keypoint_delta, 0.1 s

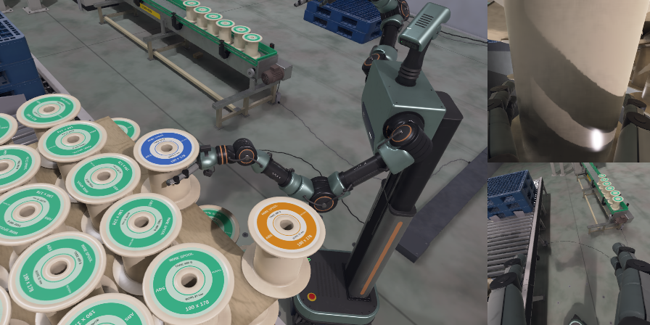R 321 537 1652, -50 63 59, 80 9 59, 126, tips 0 -75 146, 12 74 147, -12 74 147. L -181 749 818, -98 7 -20, 20 0 -98, 126, tips 0 86 139, 12 -85 141, -12 -85 141. Camera 2112, 4 67 74, 100 -6 0

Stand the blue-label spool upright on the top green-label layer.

R500500500500500500500500500 L500500499t500498501i500503501m500503501
